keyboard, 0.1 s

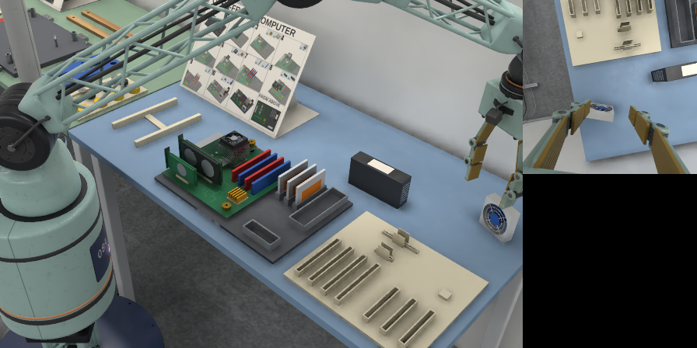R 510 833 1048, -2 100 1, -46 -2 89, 95. Base. Camera 1744, 0 61 79, 100 -1 0

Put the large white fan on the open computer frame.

> d7 f1 s1
